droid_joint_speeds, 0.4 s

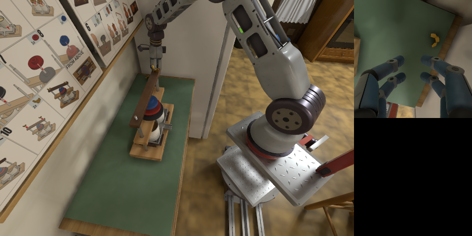R joints 76 45 83 6 47 30, 444 -645 134, 10 -7 -99, -35 -94 3, 28, tips 18 -22 147, 18 22 146, -18 22 147, -18 -22 146. Torso joints 454. Base. Camera 742 96 688, -31 -53 -79, -86 51 0

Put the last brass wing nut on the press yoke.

[0.04, 0.46, -0.52, 0.03, 0.04, -0.53, 0.78, 0.000, 0.000, 0.000, 0.000, 0.000, 0.000, 0.000, 0.000, 0.000, 0.000, 0.000, 0.000, 0.000, 0.000, 0.000, 0.000]
